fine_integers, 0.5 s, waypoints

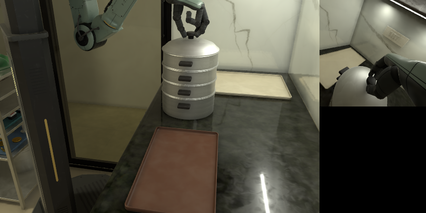R 387 -289 1116, 16 4 -99, 86 -50 12, 25, tips 19 33 149, 31 78 150, 8 77 149, -14 52 67. Base. Camera -247 -1131 1336, 46 77 -44, 86 -52 0
38664,-28924,111604,26690,15503,2522,2463,1930,3350,14858,3063,7764,15010,815,7680,14936,-1414,5151,6737,0,0,0

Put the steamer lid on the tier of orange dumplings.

38649,-28937,111494,26699,15499,2528,3863,1916,2513,14876,3092,8668,15013,819,8592,14950,-1414,5051,7037,2,7,-4
